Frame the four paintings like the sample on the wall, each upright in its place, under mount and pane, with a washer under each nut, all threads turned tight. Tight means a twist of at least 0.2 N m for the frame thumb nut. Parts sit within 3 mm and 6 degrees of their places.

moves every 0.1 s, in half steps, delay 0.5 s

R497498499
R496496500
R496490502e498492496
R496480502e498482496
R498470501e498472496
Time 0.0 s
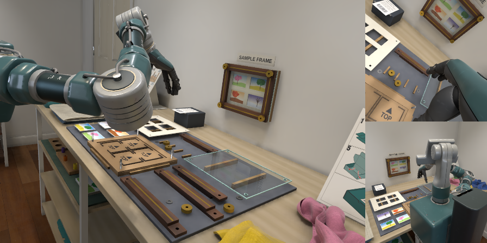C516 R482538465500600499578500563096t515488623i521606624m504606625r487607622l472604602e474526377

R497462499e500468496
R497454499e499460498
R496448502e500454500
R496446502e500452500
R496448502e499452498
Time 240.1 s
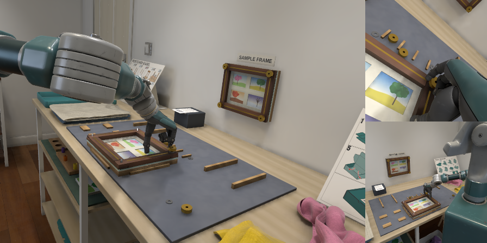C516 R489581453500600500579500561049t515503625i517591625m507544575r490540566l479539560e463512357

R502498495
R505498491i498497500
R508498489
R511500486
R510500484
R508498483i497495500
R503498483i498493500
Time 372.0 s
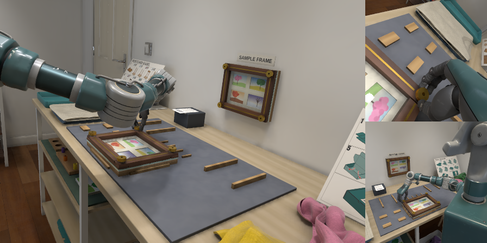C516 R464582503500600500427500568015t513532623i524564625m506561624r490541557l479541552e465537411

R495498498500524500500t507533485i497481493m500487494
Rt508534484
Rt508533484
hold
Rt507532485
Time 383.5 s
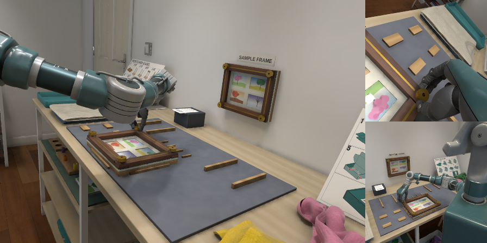C516 R463582503500600500421500561017t515530624i524563626m506563626r490540565l479540558e465535413

Rt501517494i498490496r500501497l500501498
R497498499500508500500t501516495l500501498
R497498499500522500500i498491497m499492497r500501498l500501498
R496498497500534500500t501519494i498490497m499491496r500501498l500501498e510494469
R499498498500538500500t502520493i498489497m499490496
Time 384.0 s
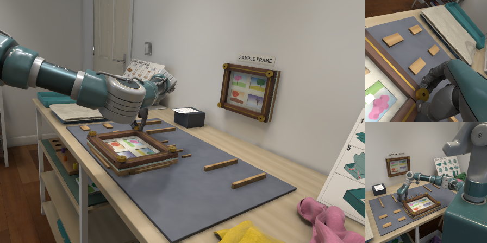C516 R463582503500600500421500561017t516531624i524563626m506563625r490540560l479540555e465535413

R499498498500538500500t503521492m500489495r499501499
R497498499500538500500t505522492i498487496r499501499
R497498499500540500500t506524491i498486495m500488495
R497498499500540500500t506526490m499487494r500501499
R497496499500538500500t507525490
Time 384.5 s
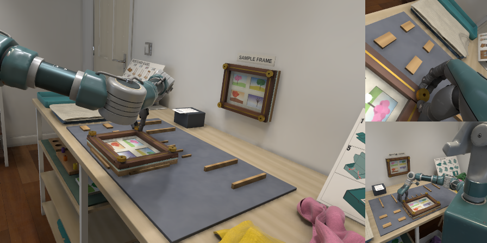C516 R463582503500600500432500573017t513531624i524562625m506563625r490541557l478541552e466535409

R497496499500538500500t507523491
R498498501500540500500t508522492i496488495m500489495
R498498501502540499500
R499496498500540500500t508521493i496488496m501490496
R499496498500538500500
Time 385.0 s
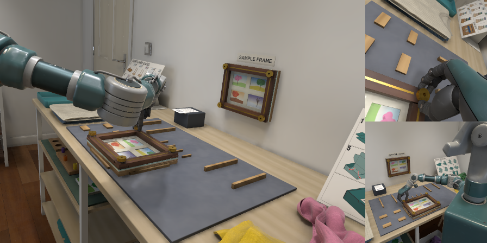C516 R463582503500600500460500592015t512532624i526561625m505562625r490543556l478542551e468533402

R498498501500532500500
R497498499499518498500e502492499
Rm499491496
R499498498500502500500t508520493i497488496
Ri497489496
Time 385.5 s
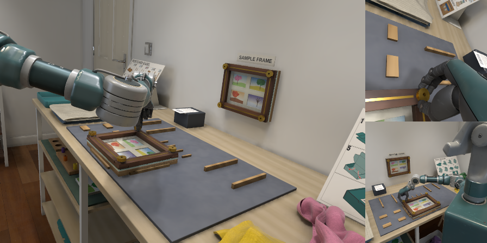C516 R463582503500600500493500600015t513532624i525562625m506562625r490543556l478542551e468532397

Rt508519494m500492497
R500498500t508520493m501491496
R500498500500508500500i497488495
R499498498500522500500
R497498499499534498500t508522492i497487495
